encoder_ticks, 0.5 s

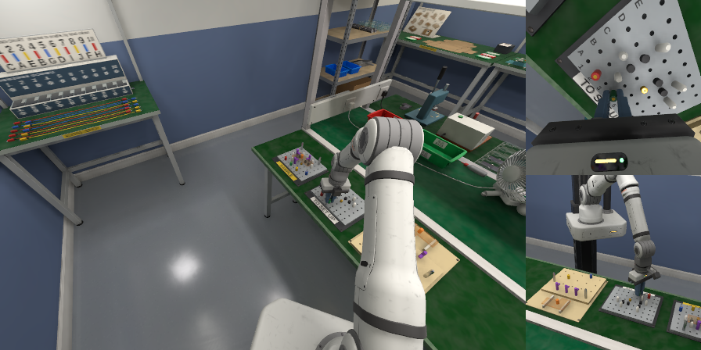R joints -7 55 89 0 37 -12, 652 74 785, -1 0 -100, 32 -95 0, 13. Torso joints 518. Base. Camera 0 175 1551, 66 22 -72, 31 -95 0
1967,2676,3058,2049,2464,1912,13,518,0,0,2048

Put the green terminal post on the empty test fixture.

1968,2676,3061,2049,2461,1912,28,518,0,0,2048
